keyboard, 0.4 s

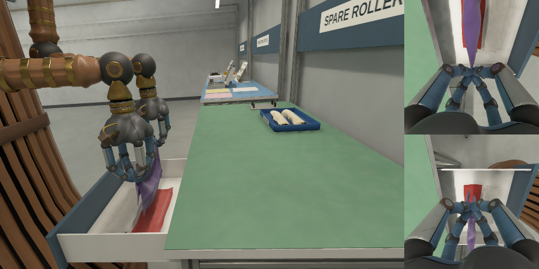R -208 294 503, 0 100 -5, -67 4 74, 3, tips 0 -12 175, 10 -1 174, 2 11 175, -13 0 176. L -195 293 742, 0 100 5, -74 4 -67, 4, tips 0 14 176, 12 0 175, 1 -9 173, -10 1 174. Base. Camera 1186, -2 34 94, 100 7 0

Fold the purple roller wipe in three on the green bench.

R> d16 r46 e4 x3 L> d25 r45 s1 e4 l1 x3
